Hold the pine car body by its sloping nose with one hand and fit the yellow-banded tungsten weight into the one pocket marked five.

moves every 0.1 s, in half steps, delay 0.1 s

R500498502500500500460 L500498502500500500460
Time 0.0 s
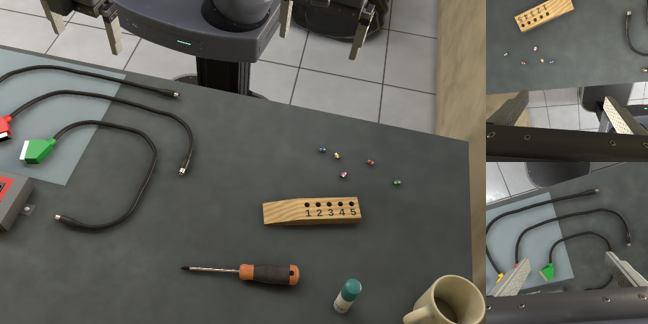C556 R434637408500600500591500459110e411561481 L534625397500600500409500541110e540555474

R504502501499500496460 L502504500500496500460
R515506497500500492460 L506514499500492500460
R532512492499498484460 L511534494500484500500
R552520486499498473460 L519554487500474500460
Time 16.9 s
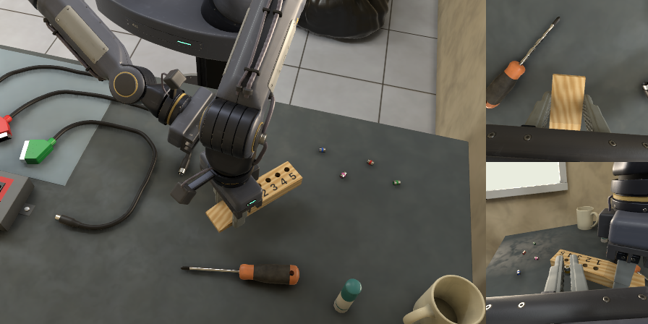C556 R507660367588521457456499410008e402615440 L497675344500600499441500581043e523584412

R509510498 L462490488500474500500
R506506501 L474492495500484500500
L488496500500492500500
hold
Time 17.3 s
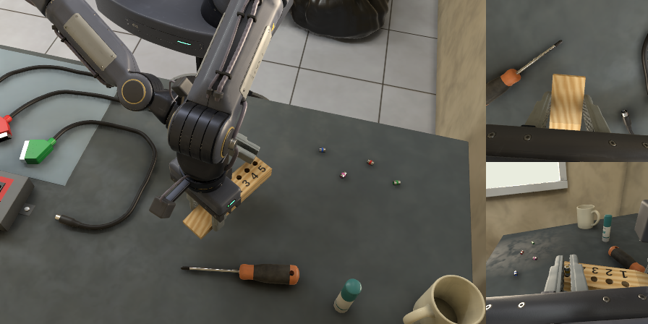C556 R510662365588521457456499410008e405617438 L488673341500600500427500568043e516587410

hold
hold
R498500502
hold
R497504504
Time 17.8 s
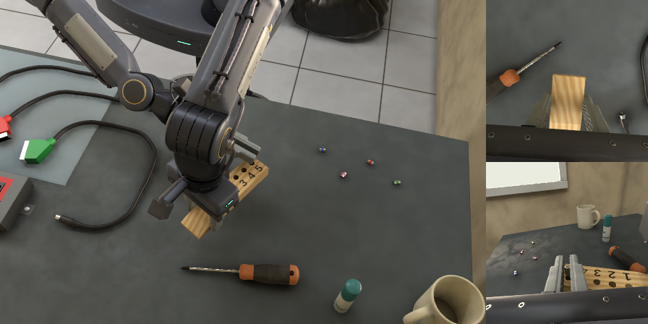C556 R510662365588521457456499410008e405617438 L488673341500600500426500567043e516587409

hold
R499502504
R499500504
hold
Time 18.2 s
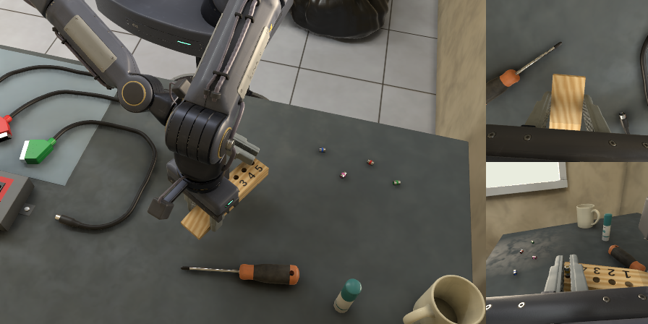C556 R509663365588521457456499410008e405618438 L488673341500600500426500567043e516587409

hold
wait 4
R500500502
R500502502
hold
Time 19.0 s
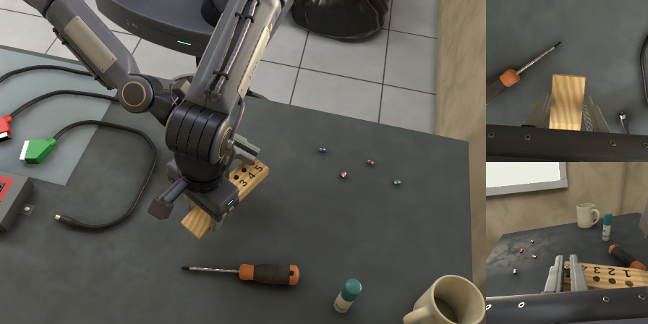C556 R509663365588521457456499410008e404618438 L488673341500600500426500567043e516587409

R500502502
R500502502
R502502502
hold
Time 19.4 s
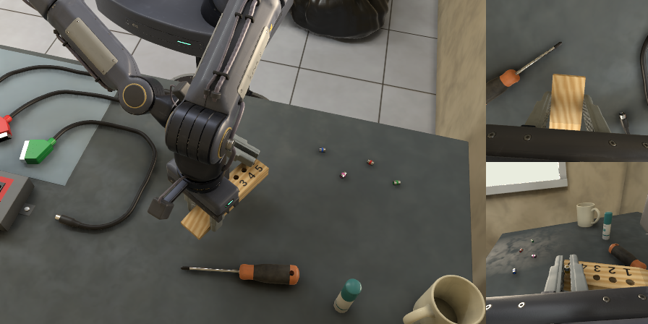C556 R510664365588521457456499410008e405619438 L488673341500600500426500567043e516587409

R502498502498500500500
R502498502496500497500
R500500502497500493500
R500500502496500491500
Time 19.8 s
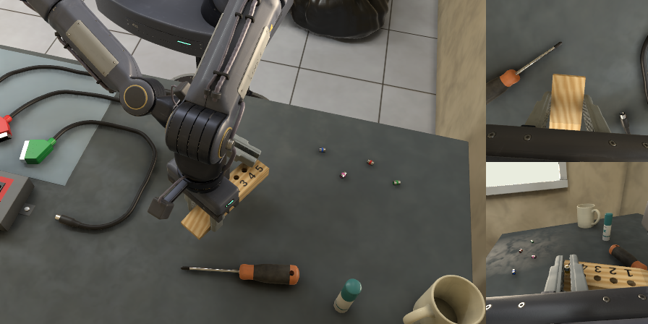C556 R510664365588520457456499410008e405620438 L488673341500600500426500567043e516587409

R497498504494500489500
R497498504494500487500
R497498504494500487500
R497498504494500489500
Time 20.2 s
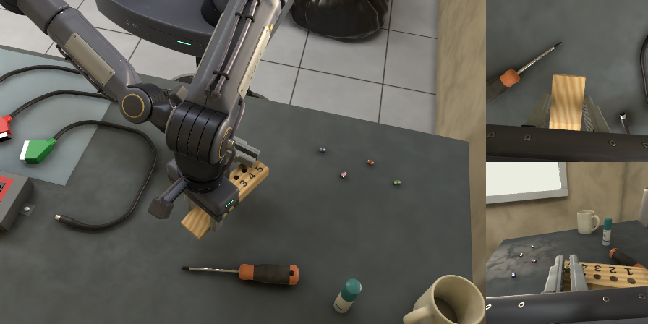C556 R510665365589511457456499410008e401628437 L488673341499600500426500567043e516587409

R497498504494500489500
R497498504496500491500
R498500502496500491500
R498502502
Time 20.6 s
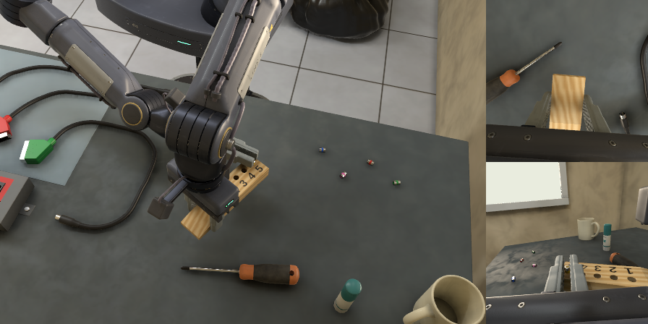C556 R509665366590503456456499410008e399635438 L488673341499600500426500567043e516587409

R497504504499500496500
R499502504
R499502504
R500500502
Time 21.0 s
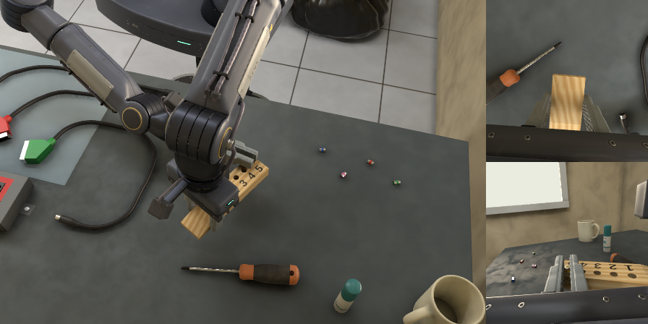C556 R509666366590500456456499410008e399638438 L488673341500600500426500567043e516587409

hold
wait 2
R499498504498500500512
hold
hold
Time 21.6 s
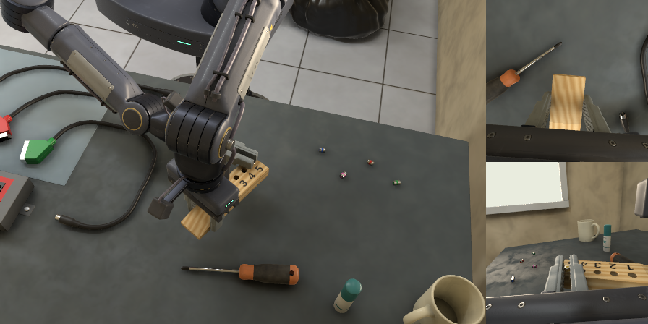C556 R509666366590500456456499410008e399638438 L488673341500600500426500567043e516587409

hold
hold
R498498502
hold
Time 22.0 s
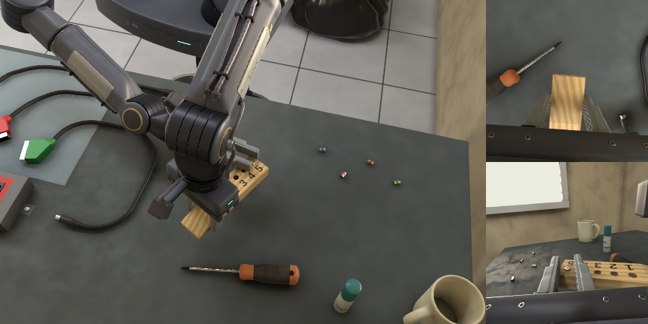C556 R509666366590500456456499410020e399639438 L488673341500600500426500567043e516587409

hold
L500496502
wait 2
R499494504 L500500502
R497492504 L502504502
R493486505 L507508505500504498500
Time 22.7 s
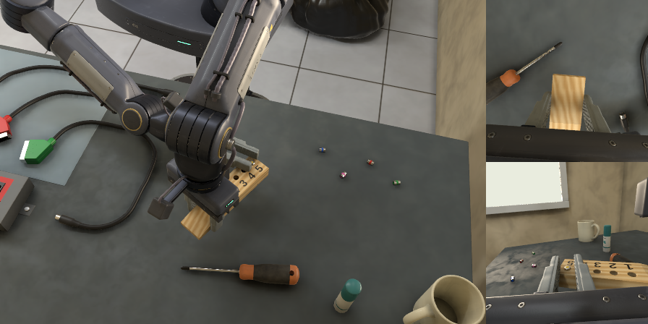C556 R509666366590500456456499410020e399638438 L488673341500600500426500567043e516587409

R488482508 L517510509500512498500
R481480513 L532510514500522500500
R475480515 L545508519500530500500
R472482517 L553506523500534500500
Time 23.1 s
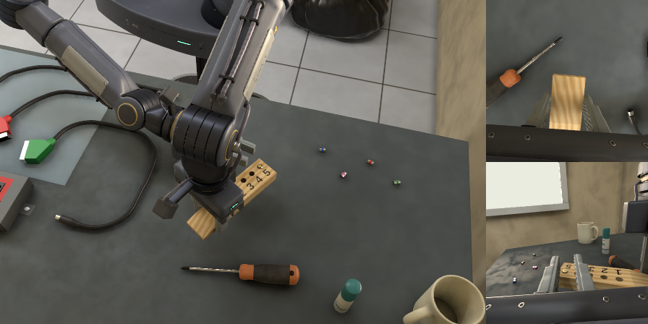C556 R507663367590500456456499410020e396637439 L492676342500600500432500573043e519587410

R470482517 L558504526500538500500
R470484517 L560506524500540500500
R468482516 L560506524500538500500
R468482516 L560506524500538500500
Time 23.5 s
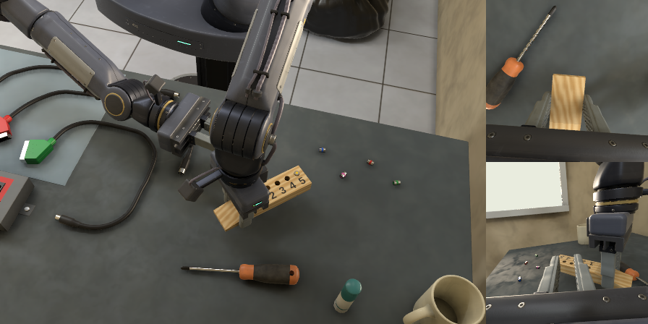C556 R501660370590500456456499410020e390634441 L503677346500600500453500588043e527584413

R470482517500500500500 L559506524500538498500
R470484519 L559506522500538498500
R468482518 L555510521500536498500
R468482516 L544520515500528500500
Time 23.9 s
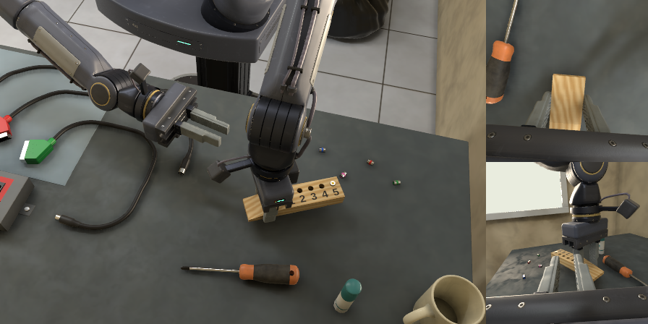C556 R495656373590500456456499410020e383631444 L516679350500600500480500598043e535582417

R470482517 L529532508500520500500
R470484517 L516536501500510500500
R470482517 L507532497
R475484515 L502520498
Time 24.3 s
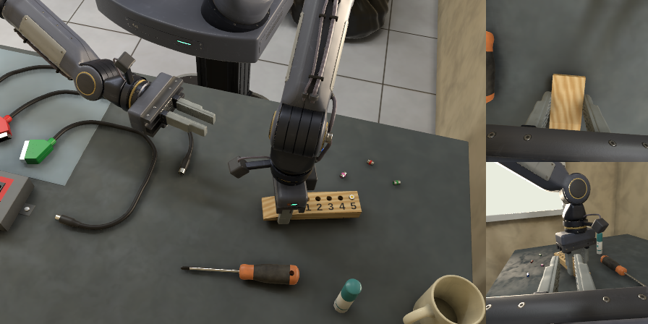C556 R489653376590500456456499410020e377628447 L523685352500600500495500600043e539585416

R481488513 L500510502
R488494508
L498498502500502500500
hold
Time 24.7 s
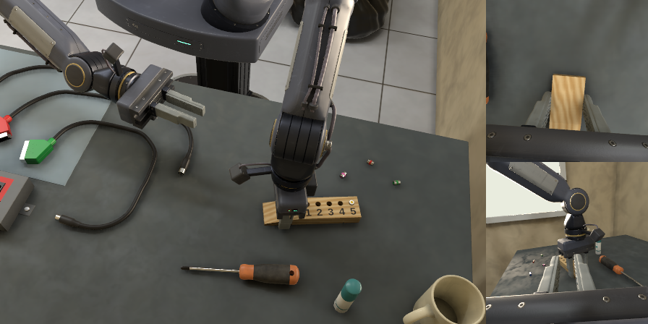C556 R484651378590500456456499410020e374625450 L523688351500600500495500600043e539586415

R502498502
hold
hold
L499500504500500500519
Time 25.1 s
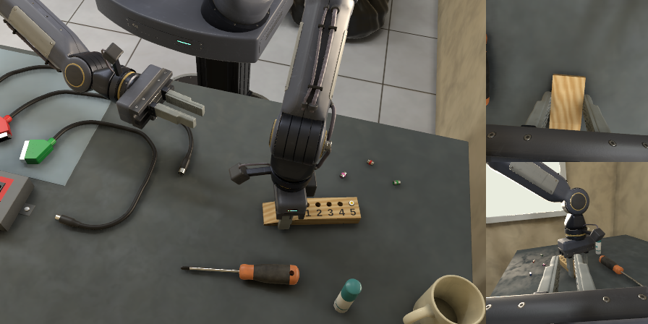C556 R484651378590500456456499410020e374625450 L523688351500600500496500600043e539586415

hold
hold
hold
hold
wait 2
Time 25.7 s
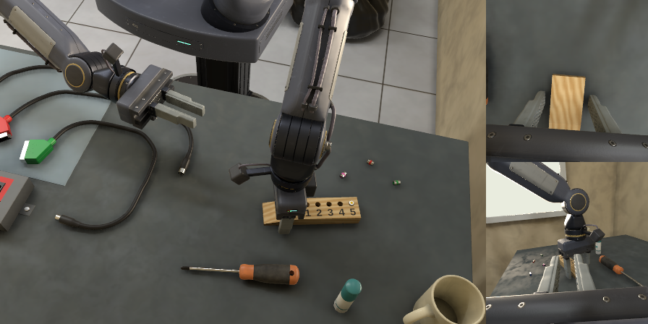C556 R484651378590500456456499410020e374625450 L523689352500600500496500600062e539586415

hold
L500488502
L500474502
L498450502
L498430502
L500416502
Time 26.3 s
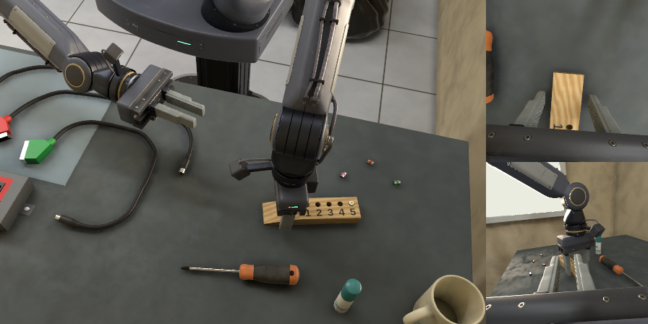C556 R485651378590500456456499410020e374625450 L523684351500600500496500600062e539584417

L500414502
L500430502
L498454502
L500476502
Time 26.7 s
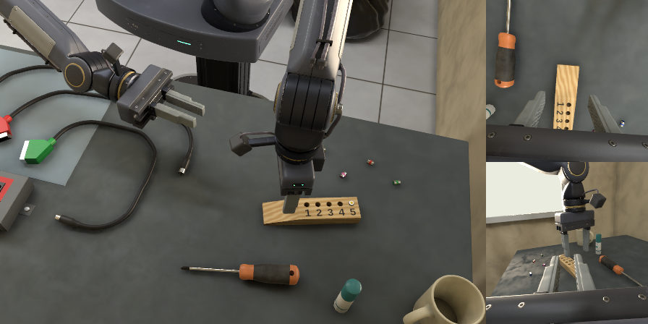C556 R484651378590500456456499410020e374625450 L523668351500600500496500600062e539578422

hold
hold
hold
hold
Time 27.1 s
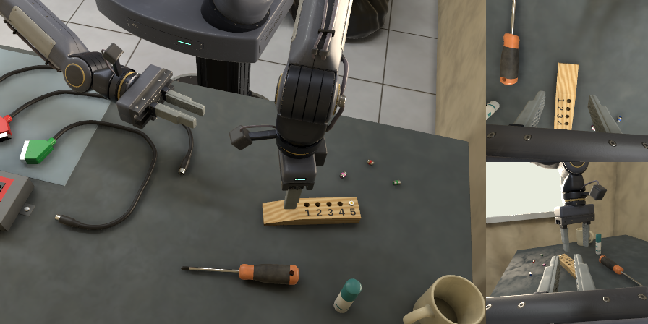C556 R485651378590500456456499410020e374625450 L523665351500600500496500600062e539577423

hold
hold
hold
hold
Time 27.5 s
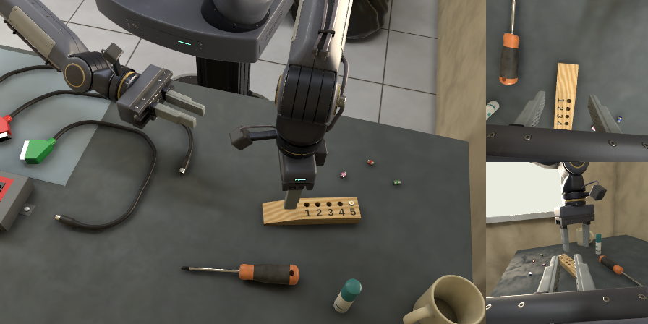C556 R484651378590500456456499410020e374625450 L523665351500600500496500600062e539577423

hold
hold
hold
hold
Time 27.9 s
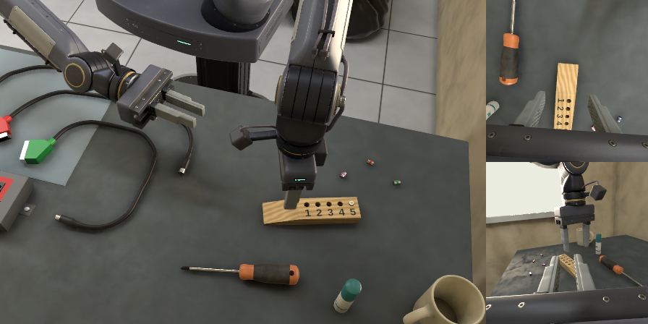C556 R484651378590500456456499410020e374625450 L523665351500600500496500600062e539577423

done
